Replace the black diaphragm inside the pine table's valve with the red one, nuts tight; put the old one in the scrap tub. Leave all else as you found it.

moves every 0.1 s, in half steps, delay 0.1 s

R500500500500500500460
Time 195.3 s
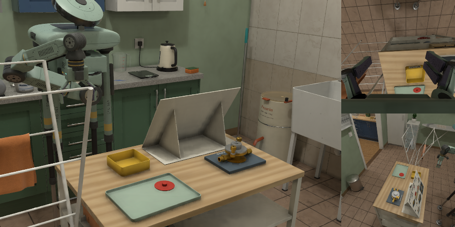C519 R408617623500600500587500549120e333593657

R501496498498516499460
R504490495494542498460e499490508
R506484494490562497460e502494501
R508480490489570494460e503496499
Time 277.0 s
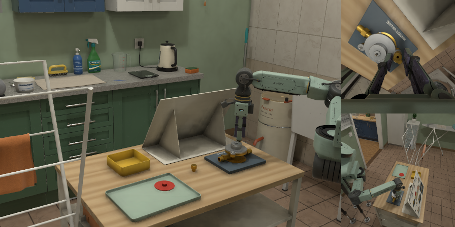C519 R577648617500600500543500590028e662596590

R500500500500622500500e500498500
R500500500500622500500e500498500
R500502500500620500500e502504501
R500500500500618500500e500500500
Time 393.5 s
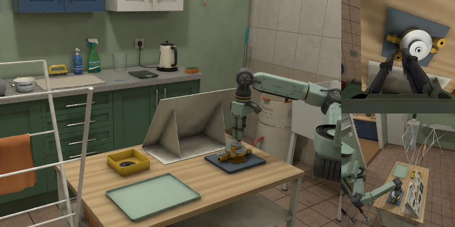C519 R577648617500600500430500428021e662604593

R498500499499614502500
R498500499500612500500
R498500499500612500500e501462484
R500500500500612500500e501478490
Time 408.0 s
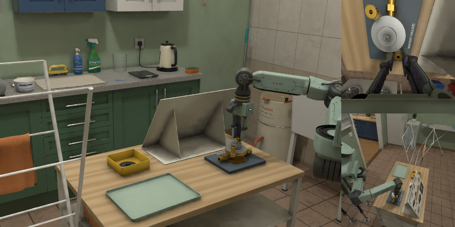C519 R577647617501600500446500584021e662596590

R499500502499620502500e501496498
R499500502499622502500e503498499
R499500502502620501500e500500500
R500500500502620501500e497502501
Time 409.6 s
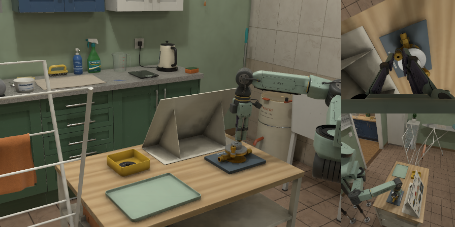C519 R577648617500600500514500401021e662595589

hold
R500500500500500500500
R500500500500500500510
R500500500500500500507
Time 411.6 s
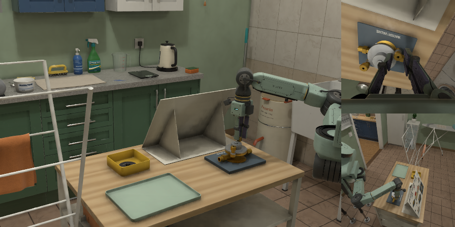C519 R577648617500600500559500581028e662606593

R501498498500380500500e501490496
R500500500500378500500e501496498
R500500500500378500500e497502501
R500500500500382500500e498496499
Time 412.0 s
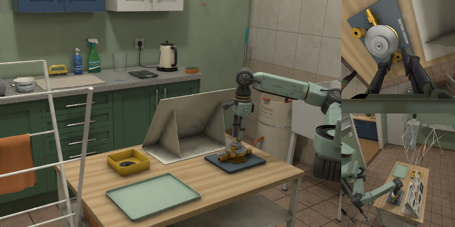C519 R577647617500600500462500593028e662605593

R500500500500382500500
R500500500500382500500e500498500
R500502500500378500500e498496499
R500500500501380498500
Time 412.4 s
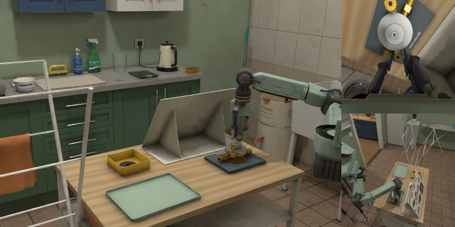C519 R577648617500600500404500529028e662604593

R500500500500378500500e498498499
R500500500500378500500
R502498501500386500500
R500500500500430500500
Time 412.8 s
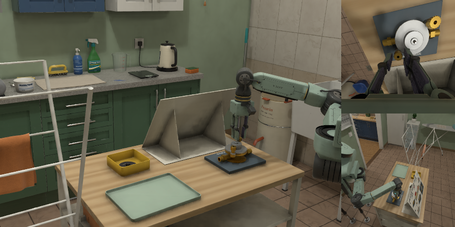C519 R577647617500600500412500453028e662605593

R499500502500476500500
hold
hold
R500502500501500498489
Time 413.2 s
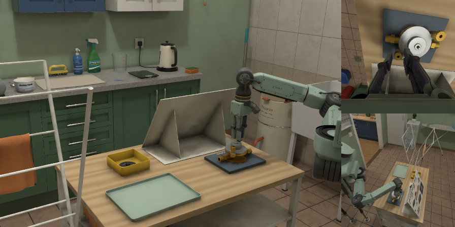C519 R577647617500600500423500436028e661608594

hold
R501500498500500500500
hold
hold
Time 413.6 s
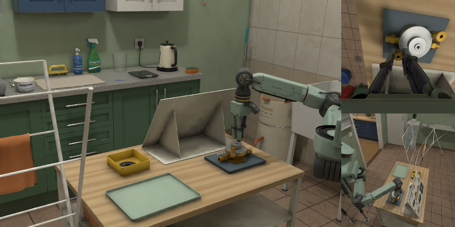C519 R577648617500600500424500436021e661608594

R500500500500500500495
R500500500500508500500
R500500500500550500500
R501500498500594500500e504466489
R501500498500618500500
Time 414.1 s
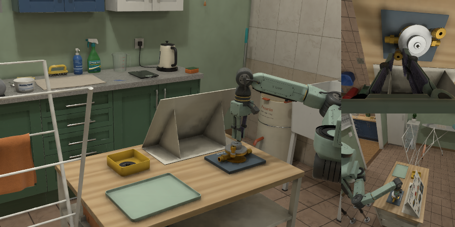C519 R577648617500600500415500447021e661607594

R500500500500620500500
R500500500500622500500
R498500499500618500500
R498500499500622500500e499474489
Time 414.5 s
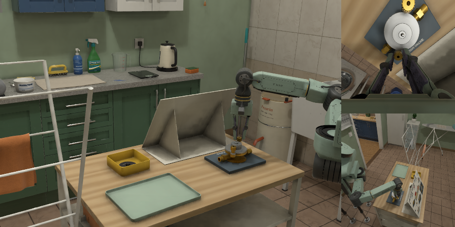C519 R577648617500600500405500532021e662599591

R498500499500622500500e499490496
R498500499502622501500e500500500
R498500499502618501500e499502502
R498500499500620500500e499502502
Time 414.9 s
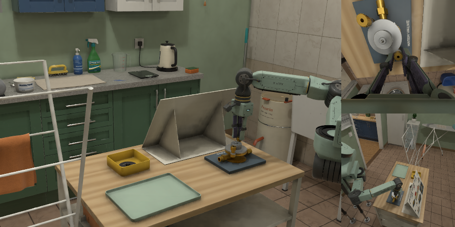C519 R577648617501600500467500594021e662596589

R497500501500620500500e500500500
R499500502502622501500e502502501
R499500502502618501500e502504501
R499500502502620501500e501494496
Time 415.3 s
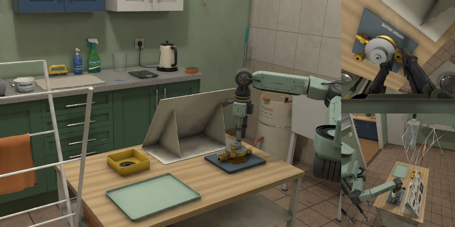C519 R577648617500600500562500579021e662596590

R499500502502620501500e500500500
R499500502502622501500e501496498
R499500502500620500500e499502502
R500500500500622500500e500498500
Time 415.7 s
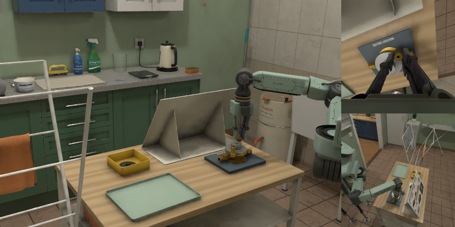C519 R577648617500600500599500513021e662596589

R500500500500620500500e499506502
R500500500500618500500
R500500500500622500500e500500500
R500500500500624500500e500498500
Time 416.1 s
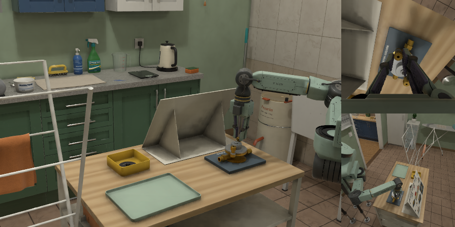C519 R577648617500600500572500431021e662595589

R500500500500612500500e501494498
R500500500500570500500
R500500500500526500500e500502500
hold
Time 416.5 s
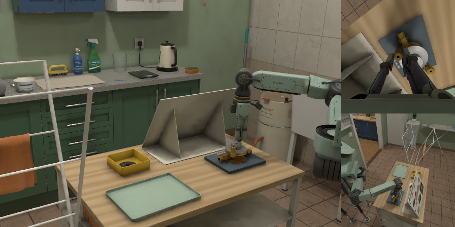C519 R577648617500600500505500400021e662594589

hold
R501500498500500500510
R501500498500500500507
hold
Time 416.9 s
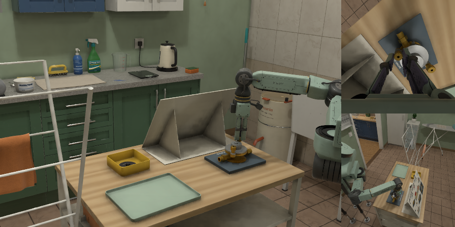C519 R577648617500600500503500400022e662595589

hold
R499500502500492500500
R500500500500452500500
R500500500500410500500
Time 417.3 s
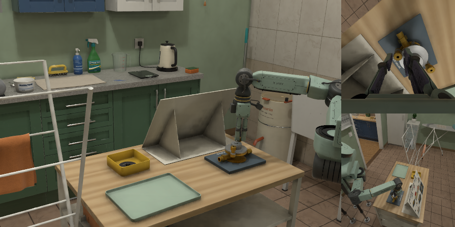C519 R577648617500600500505500400028e662595589

R500500500500390500500
R500500500500388500500
R500500500500384500500e497540516
R500500500500384500500
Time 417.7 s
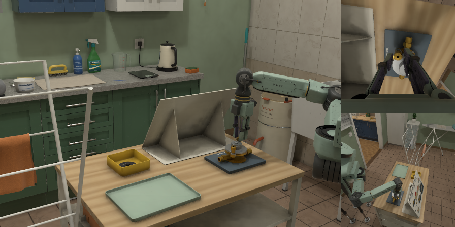C519 R577648617500600500578500437028e662604593

R500500500500382500500e497506503
R500500500501384498500
R500500500501384498500e498496499
R500502500500386500500e501494498
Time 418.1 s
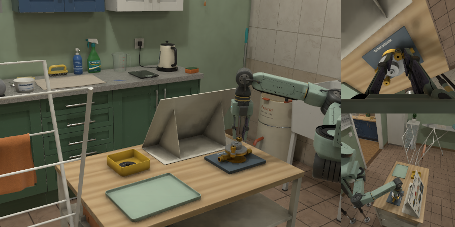C519 R577648617500600500600500509028e662605593

R500500500500386500500
R500500500500386500500e501496498
R500500500498384499500e501494498
R502498501498384499500e500500500
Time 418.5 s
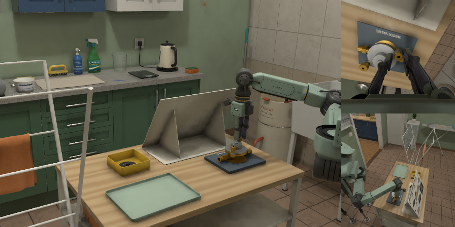C519 R577648617500600500550499586028e662604593

R500500500500384500500e501496498
R500502500500384500500
R500500500500386500500e500498500
R500500500498384499500e501494498
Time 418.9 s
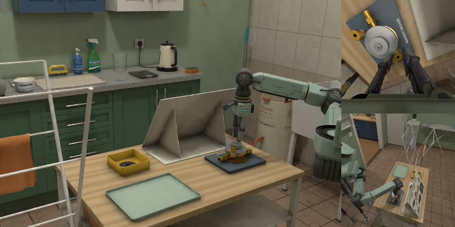C519 R577648617500600500477500597028e662605593

R500500500500386500500
R500500500500386500500e500500500
R500500500500386500500e501494498
R500498500500394500500
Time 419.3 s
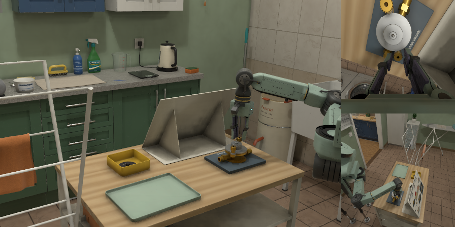C519 R577648617500600500407500537028e662605593

R500500500500432500500
R499502502500474500500
R500500500
hold
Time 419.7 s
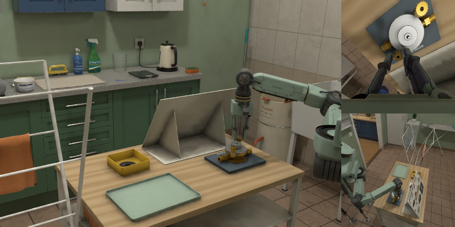C519 R577648617500600500400500497028e662607594

R500500500500500500472
hold
hold
hold
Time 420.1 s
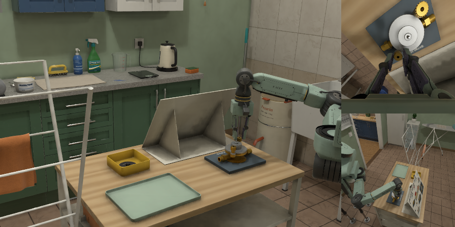C519 R577648617500600500400500496022e662607594

hold
hold
hold
hold
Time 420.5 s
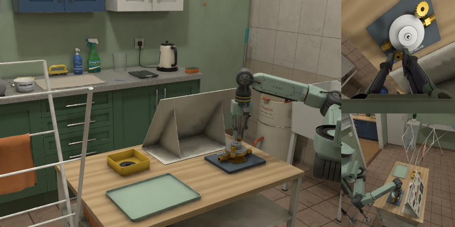C519 R577648617500600500400500496021e662607594

R498500499500508500500
R498500499500546500500
R498500499500588500500
R498500499500610500500
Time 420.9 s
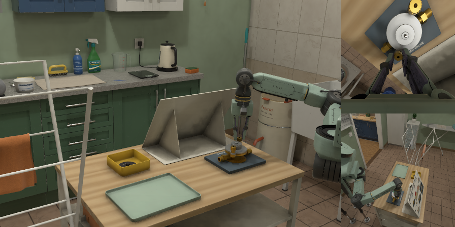C519 R577648617500600500402500519021e662606593

R498500499500612500500
R498500499500612500500
R500500500500612500500
R500500500500610500500
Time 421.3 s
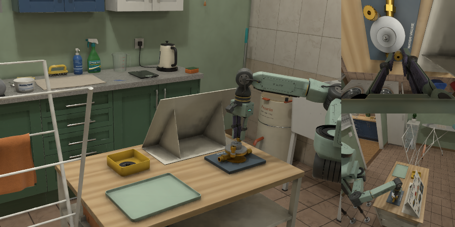C519 R577648617500600500448500585021e662599591

R500500500500612500500e499490496
R500500500500614500500e500500500
R500500500500610500500e499508504
R500500500500610500500
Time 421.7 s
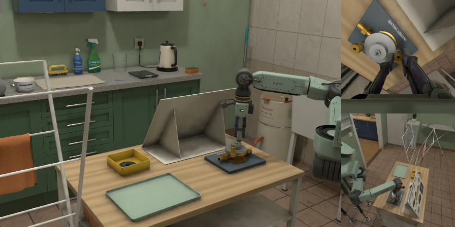C519 R577648617500600500529500596021e662596590

R500500500500610500500e499502502
R500500500500612500500e497500501
R500500500501610498500e499502502
R500500500501610498500e500500500
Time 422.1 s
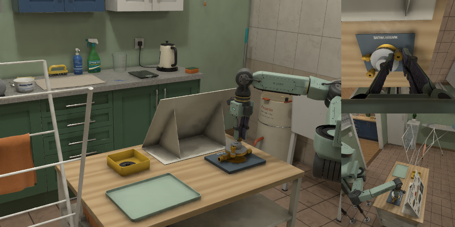C519 R577648617500600500594500535021e662596590

R500500500501610498500e499492497
R500500500501592498500e499504502
R500500500501574498500
R500500500500562500500e499494497
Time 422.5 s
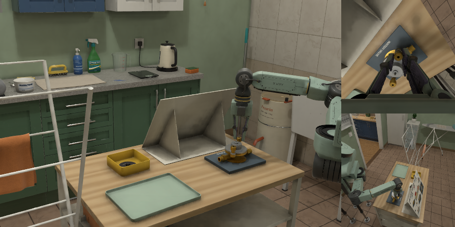C519 R577648617500600500595500467021e662596590

R500500500500562500500
R500500500500562500500e499508504
R500500500500560500500e500514506
R500500500500482500500e499490496
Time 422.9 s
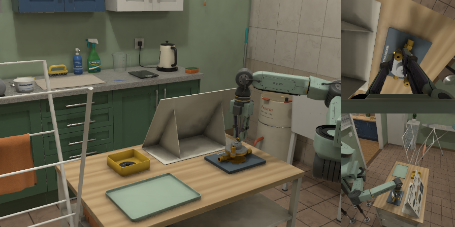C519 R577648617500600500575500433021e662596590

hold
hold
hold
hold
R500500500500520500500e499518508
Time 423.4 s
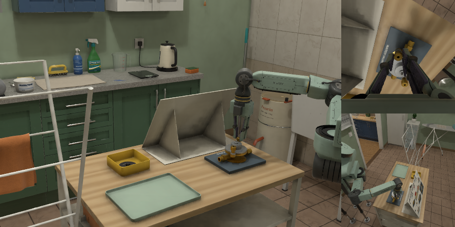C519 R577648617500600500583500443021e662595589

R500500500500542500500e501520509
R500500500500552500500
R500500500500550500500
R500500500500532500500
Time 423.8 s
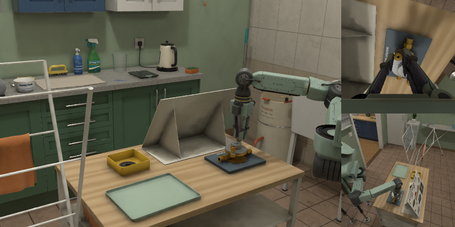C519 R577648617500600500567500426021e662597590

hold
R500500500500504500500
hold
R500500500500502500510
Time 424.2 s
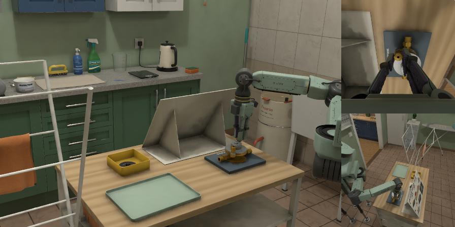C519 R577648617500600500556500417021e662595589

hold
hold
hold
hold
